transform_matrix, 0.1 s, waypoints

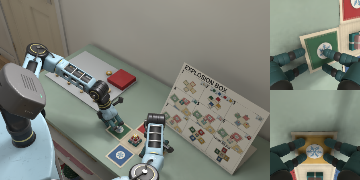R 512 38 -4, 1 0 -100, -91 -42 -1, 35, tips 19 -26 110, 19 26 110, -19 25 110, -19 -26 110. L 410 246 6, 19 -22 -96, 21 -94 26, 33, tips 19 23 109, 19 -26 111, -19 -23 109, -19 23 109. Base. Camera 119 -651 1121, 30 67 -68, 92 -40 0
right matrix: 0.425 -0.905 0.007 0.512 -0.905 -0.425 -0.002 0.038 0.005 -0.006 -1.000 -0.004; gripper: 0.035; thumb: 0.019 -0.026 0.110; index: 0.019 0.026 0.110; middle: -0.019 0.025 0.110; ring: -0.019 -0.026 0.110
left matrix: 0.958 0.209 0.195 0.410 0.250 -0.943 -0.220 0.246 0.138 0.259 -0.956 0.006; gripper: 0.033; thumb: 0.019 0.023 0.109; index: 0.019 -0.026 0.111; middle: -0.019 -0.023 0.109; ring: -0.019 0.023 0.109
base: 0.000 0.000 0.000

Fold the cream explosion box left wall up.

right matrix: 0.426 -0.905 -0.005 0.513 -0.905 -0.426 0.004 0.038 -0.006 0.003 -1.000 -0.010; gripper: 0.038; thumb: 0.019 -0.027 0.111; index: 0.019 0.027 0.111; middle: -0.019 0.027 0.111; ring: -0.019 -0.027 0.111
left matrix: 0.921 0.155 0.358 0.413 0.251 -0.938 -0.240 0.243 0.299 0.311 -0.902 0.013; gripper: 0.018; index: 0.019 -0.021 0.109
